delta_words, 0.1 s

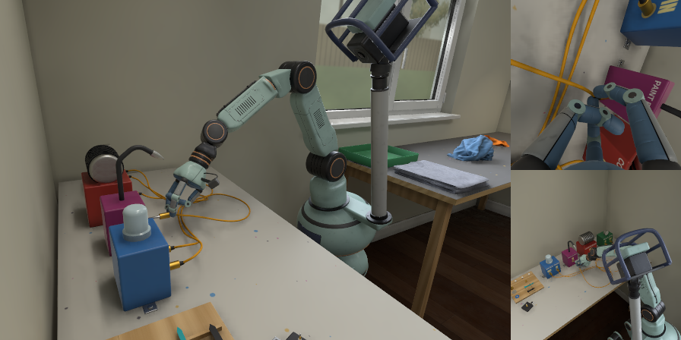R -210 387 761, -39 77 -51, -82 -54 -20, 15, tips 0 29 102, 9 -1 141, -9 0 141. Base. Camera 1243, 1 32 95, 100 -4 0

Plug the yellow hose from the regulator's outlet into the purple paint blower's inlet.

R left 8 down 5 near 6 tipaway 0 open 4t500500500i479499487m521497487 B500500500
